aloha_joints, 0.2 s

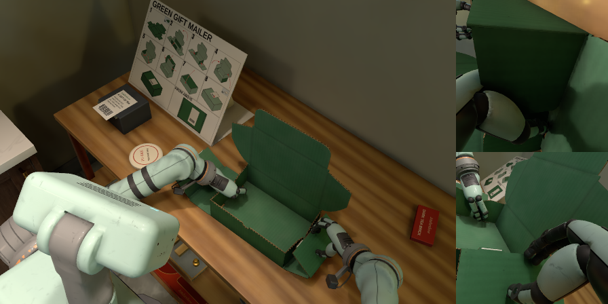R joints 38 41 -22 98 101 -62 1, 528 -106 907, -1 51 -86, 63 67 39, 36, tips 13 15 104, 18 62 105, 3 64 105. L joints 29 31 -15 102 76 -73 -51, 550 163 836, 59 0 -81, -7 100 -5, 0, tips 10 -30 104, 17 -39 105, 2 -40 103. Torso joints 224. Base. Camera -9 -313 1865, 48 44 -76, 66 -75 -1
[0.506, 0.549, -0.253, 1.773, 1.333, -1.268, -0.884, 0.00, 0.010, -0.030, 0.104, 0.017, -0.039, 0.105, 0.002, -0.040, 0.103, 0.662, 0.712, -0.382, 1.712, 1.770, -1.089, 0.018, 0.44, 0.013, 0.015, 0.104, 0.018, 0.062, 0.105, 0.003, 0.064, 0.105, 0.224, 0.000, 0.000, 0.000]

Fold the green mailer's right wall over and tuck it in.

[0.503, 0.543, -0.257, 1.758, 1.332, -1.261, -0.901, 0.00, 0.017, -0.060, 0.090, 0.016, -0.022, 0.095, 0.004, -0.033, 0.100, 0.790, 0.650, -0.428, 1.599, 1.927, -1.244, -0.242, 0.45, 0.013, 0.014, 0.104, 0.019, 0.064, 0.105, 0.004, 0.064, 0.106, 0.223, 0.000, 0.000, 0.000]
